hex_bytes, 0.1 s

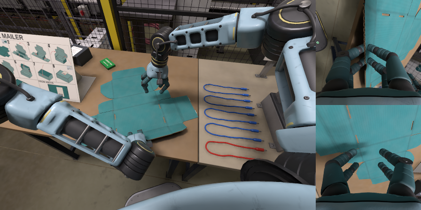R -17 449 417, -16 99 -1, -98 -16 -8, 48, tips 19 -32 131, 19 32 131, -19 32 131, -19 -32 131. L -81 523 199, -15 84 53, -23 -55 80, 0, tips 19 4 129, 19 -8 131, -19 -9 130, -19 3 129. Base. Camera 566, 0 81 58, 100 0 0

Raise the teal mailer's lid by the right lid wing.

7BB79C7CD78F80D7658288008008008008008008008008008008008007FC8007FD800800800FFC800800800800800800800800800800800800800800800
